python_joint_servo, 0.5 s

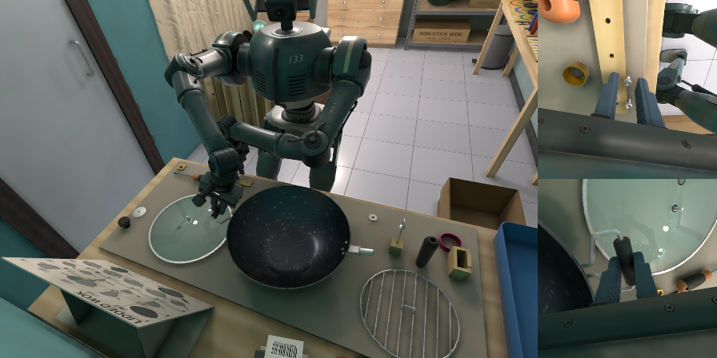R joints 108 -5 -132 63 -62 79 -125, 530 -47 110, 0 -32 -95, 1 -95 32, 17. L joints 69 -4 -91 95 -110 93 -6, 310 -110 34, 0 1 -100, -97 26 0, 21. Torso joints 350. Base. Camera 951 367 748, -63 -35 -69, -39 91 -10
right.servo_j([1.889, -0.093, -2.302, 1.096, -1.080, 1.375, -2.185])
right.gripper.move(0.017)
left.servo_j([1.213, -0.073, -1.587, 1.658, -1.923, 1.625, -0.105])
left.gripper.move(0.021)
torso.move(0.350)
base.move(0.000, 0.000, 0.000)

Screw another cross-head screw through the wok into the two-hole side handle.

right.servo_j([1.891, -0.091, -2.300, 1.098, -1.079, 1.373, -2.186])
right.gripper.move(0.000)
left.servo_j([1.214, -0.072, -1.591, 1.667, -1.933, 1.623, -0.098])
left.gripper.move(0.013)
